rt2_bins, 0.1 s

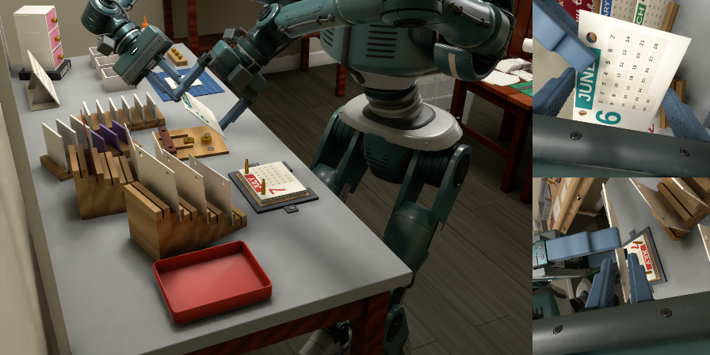R 452 -167 1026, -21 78 -59, 61 -36 -70, 16. L 437 -123 998, 61 -36 -71, -61 36 -71, 99. Base. Camera 1125 682 1464, -63 -59 -51, -68 73 0

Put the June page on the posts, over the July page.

0 130 121 133 128 128 128 217 128 128 128 128 128 128 38 128 128 128
